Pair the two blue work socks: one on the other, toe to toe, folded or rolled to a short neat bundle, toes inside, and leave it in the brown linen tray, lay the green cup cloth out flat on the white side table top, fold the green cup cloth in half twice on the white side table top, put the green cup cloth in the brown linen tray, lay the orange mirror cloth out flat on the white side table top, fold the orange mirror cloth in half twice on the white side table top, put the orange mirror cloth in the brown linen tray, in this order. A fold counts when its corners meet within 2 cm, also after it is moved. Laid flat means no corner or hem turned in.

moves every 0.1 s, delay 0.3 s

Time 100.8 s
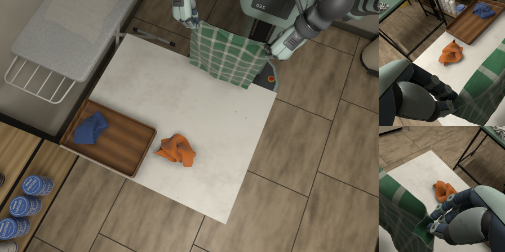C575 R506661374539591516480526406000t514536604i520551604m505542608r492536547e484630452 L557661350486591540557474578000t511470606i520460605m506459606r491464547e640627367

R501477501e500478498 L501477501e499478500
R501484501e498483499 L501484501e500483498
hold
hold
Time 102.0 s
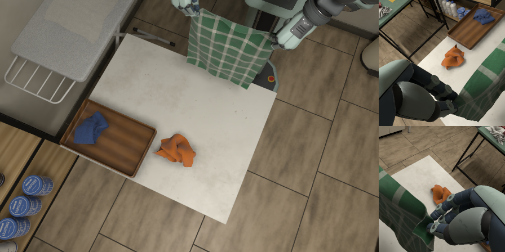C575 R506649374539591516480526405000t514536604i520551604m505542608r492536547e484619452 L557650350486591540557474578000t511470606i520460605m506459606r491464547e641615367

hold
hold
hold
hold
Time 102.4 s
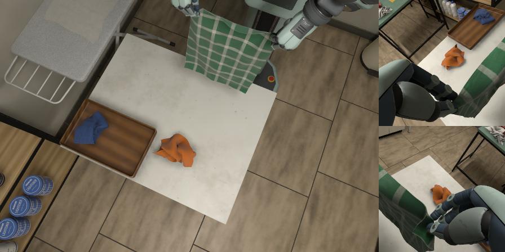C575 R506649374539591516480526405000t514536604i520551604m505542608r492536547e484619452 L557650350486591540557474578000t511470606i520460605m506459606r491464547e641615367

R506506510503500500500 L505506510502500497500
R511513521507499501500 L510513521504501495500e505497504
R516519531510499501500 L515519531506501492500e508498504
R519523537512499501500 L518523538508501490500
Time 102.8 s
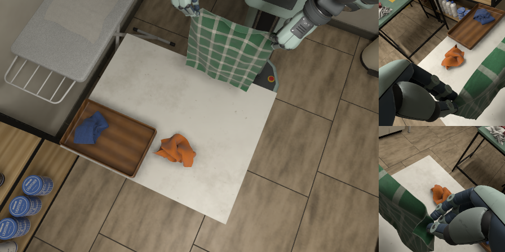C575 R506650375539590518480527406000t514536604i520551604m505542608r492536547e484619453 L558651352488591541556473578000t511470606i520460605m506459606r491464547e641615367

R520525539513498501500m498485491 L519526540509502489500
R520527539514498501500e499502512 L518527539509502489500t503480493
R519529536514498500500e498503510 L517529537509502490500
R517532533513499500500e492509505 L516532533508502491500
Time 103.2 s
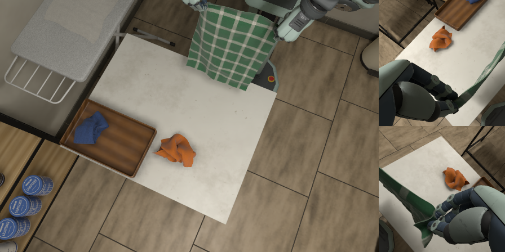C575 R513660390537587533481542411000t515539603i520550604m505541607r492536547e482621457 L565660366501587550553458573000t511470605i520460605m506459606r491464547e644615367

R512537522510499500500e485516496 L511538523507502493500
R506543512507499500500e482519491 L506544512505501495500
R500546499 L500545499
R496544490500500500500 L495544489
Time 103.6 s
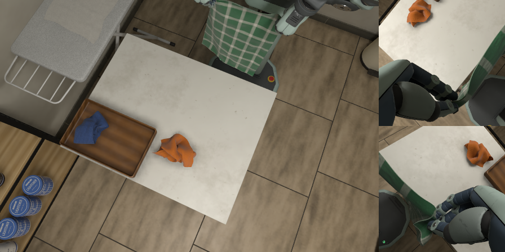C575 R520674403536580549482557420000t516539603i520550604m506541607r492536547e479625459 L571674380513580559549443566000t511469605i520460605m507459606r491464547e644619362

R492540480496500500500 L491540480497500502500
R488535471493500501500 L488535471494500505500
R485532466491500502500 L486532466493500506500
R485531465490500503500 L485531464492500506500
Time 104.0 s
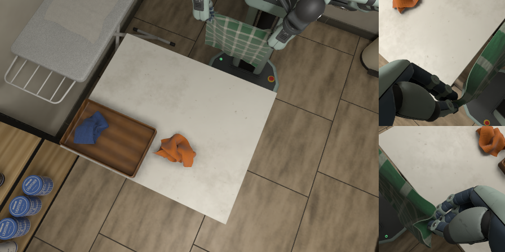C575 R518692399536579550483558421000t516539603i520550604m506541607r492536547e473631454 L569692376514579560548442566000t511469605i520460605m507459606r491464547e640626355

R485531465491500502500 L485531465492500506500e489519485
R485532466491501502500 L485532465492500506500
R485532467491501502500 L485532465493500505500
R486531469492500502500 L486532466494500505500
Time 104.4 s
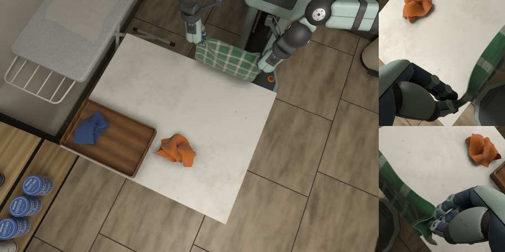C575 R511706384533585540482548414000t516539603i520550604m506541607r492536547e471636445 L562706361508586551552453571000t511469606i520460605m507459606r491464547e636633349

R486532470493500502500 L486532466494500505500
R487531470493500502500 L486532466494500505500
R488532470494500501500 L485534466494499505500
R487533470494500501500 L485534466494499505500
